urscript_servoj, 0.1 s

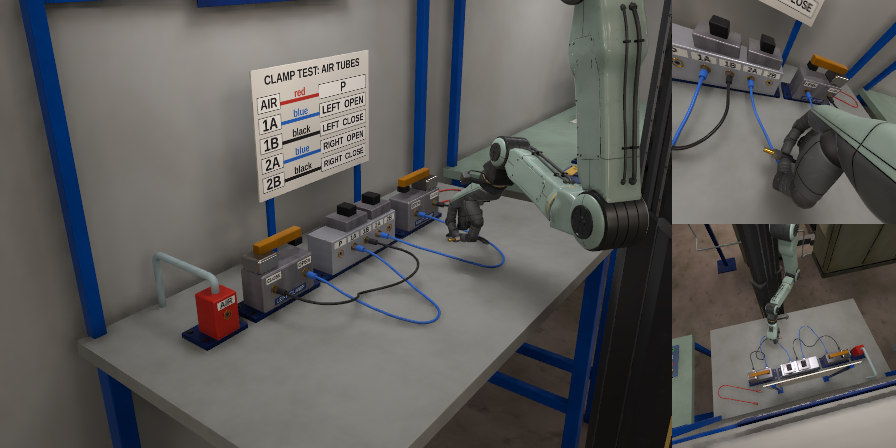R joints 72 -22 122 10 -71 -3, 234 -279 74, 7 18 -98, 40 -91 -14, 0, tips 22 43 127, 26 69 130, 8 54 76, -14 52 67. Torso joints 829. Base. Camera 407 1104 689, 9 -92 -38, -100 -8 -2
servoj([1.2547, -0.3780, 2.1230, 0.1660, -1.2465, -0.0544])
rq_move(255)
set_thumb([0.022, 0.043, 0.127])
set_index([0.026, 0.069, 0.130])
set_middle([0.008, 0.054, 0.076])
set_ring([-0.014, 0.052, 0.067])
set_torso([0.829])
set_base([0.000, 0.000, 0.0000])

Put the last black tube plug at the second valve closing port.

servoj([1.1593, -0.3573, 2.1106, 0.0390, -1.2368, 0.2091])
set_thumb([0.025, 0.057, 0.120])
set_index([0.027, 0.056, 0.122])
set_middle([0.008, 0.053, 0.076])
set_base([0.000, 0.000, 0.0001])
